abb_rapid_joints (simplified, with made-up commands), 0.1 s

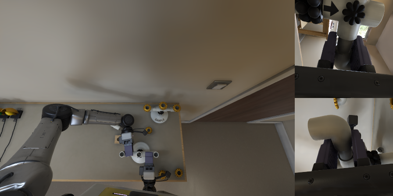R joints -13 22 -82 107 -101 -78 7, 162 -9 135, 99 11 -1, -1 0 -100, 26. L joints 45 33 -106 96 136 -81 150, 154 94 135, -96 -28 0, 0 0 100, 26. Torso joints 639. Base. Head 7 69. Camera 215 7 822, 36 5 -93, 13 -99 0
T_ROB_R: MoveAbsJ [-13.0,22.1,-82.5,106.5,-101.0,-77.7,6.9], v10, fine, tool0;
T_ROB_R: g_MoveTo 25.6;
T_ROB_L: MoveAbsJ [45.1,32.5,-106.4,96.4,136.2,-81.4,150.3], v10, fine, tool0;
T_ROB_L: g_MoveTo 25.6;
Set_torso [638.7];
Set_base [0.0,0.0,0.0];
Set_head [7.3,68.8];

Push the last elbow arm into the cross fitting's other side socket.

T_ROB_R: g_MoveTo 65.6;
T_ROB_L: g_MoveTo 45.6;
